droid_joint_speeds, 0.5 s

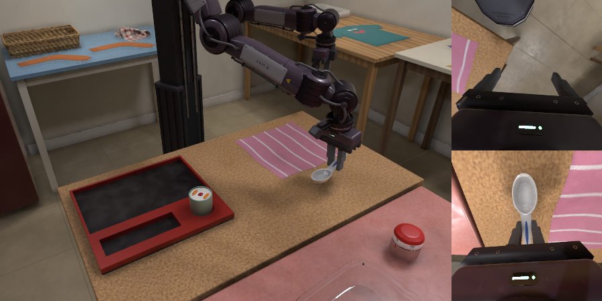R joints 31 2 -1 43 -26 -71 -47, 590 -192 51, 3 10 -99, -95 31 0, 19. L joints -12 2 -5 107 13 -95 -7, 387 218 123, 0 0 -100, 0 100 0, 110. Torso joints 945. Base. Camera 794 -1074 642, -46 71 -54, 85 53 -1

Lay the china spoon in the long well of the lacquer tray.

[-0.45, -0.01, 0.62, 0.85, -0.39, -0.48, -0.09, 1.00, 0.01, 0.00, 0.00, -0.01, 0.00, 0.00, 0.00, 0.00, 0.000, 0.000, 0.000, 0.000]
